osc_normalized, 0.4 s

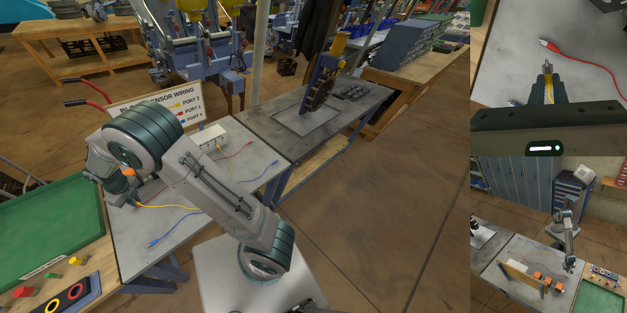R 416 403 91, 0 0 -100, 79 -61 0, 13. Base. Camera -3 122 707, 62 -24 -75, -36 -93 0

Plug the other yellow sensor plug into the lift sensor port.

[0.251, 0.033, -0.027, 0.005, -0.010, -0.668, 1.00, 0.000, 0.000, 0.000]
